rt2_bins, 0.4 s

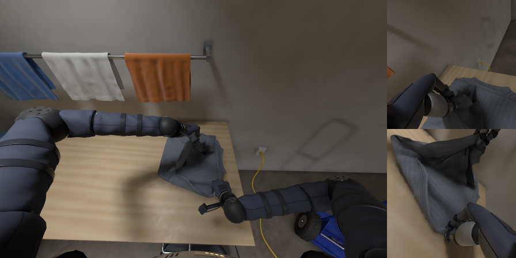R 344 -105 819, 4 1 -100, 99 12 4, 0, tips 16 40 126, 21 53 126, 6 49 125, -12 47 122, -27 49 110. L 535 -11 987, 0 -17 -98, -81 58 -10, 0, tips 14 -39 125, 19 -55 127, 4 -53 125, -13 -47 122, -28 -49 109. Base. Head 0 46. Camera 131 0 1495, 70 0 -72, 0 -100 0

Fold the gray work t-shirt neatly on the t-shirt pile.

0 131 127 149 126 129 128 255 128 128 128 128 128 128 128 128 128 128 128 128 128 128 128 128 128 128 128 128 128 255 128 128 128 128 128 128 128 128 128 128 128 128 128 128 128 128 128 128 128 128
